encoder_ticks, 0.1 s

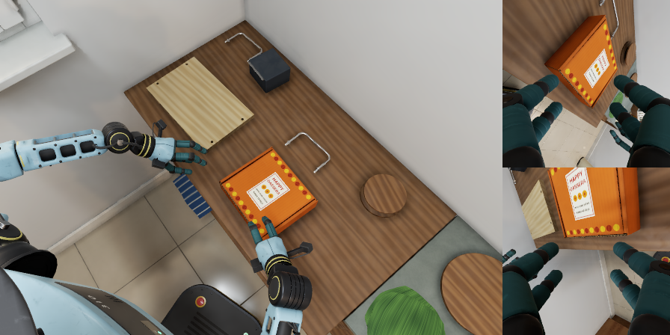R joints -17 7 -15 126 28 -71 143, 395 -49 994, 42 57 -71, -42 -57 -70, 59, tips 19 -38 131, 19 38 131, -19 38 131, -19 -38 131. L joints 17 70 -45 107 -81 31 -49, 470 226 996, 42 -61 -67, 38 -55 74, 60, tips 19 38 131, 19 -38 131, -19 -37 131, -19 37 131. Torso joints 866. Base. Camera 231 -164 1854, 33 26 -91, 55 -83 -4
1855,2132,1874,3481,2371,1244,3680,59,19,-38,131,19,38,131,-19,38,131,-19,-38,131,2243,2849,1535,3261,1126,2401,1495,60,19,38,131,19,-38,131,-19,-37,131,-19,37,131,866,0,0,2048

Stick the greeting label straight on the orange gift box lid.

1817,2152,1897,3537,2393,1223,3680,60,19,-38,131,19,38,131,-19,38,131,-19,-38,131,2222,2890,1559,3274,1191,2405,1450,60,19,38,131,19,-38,131,-19,-38,131,-19,38,131,866,0,0,2048
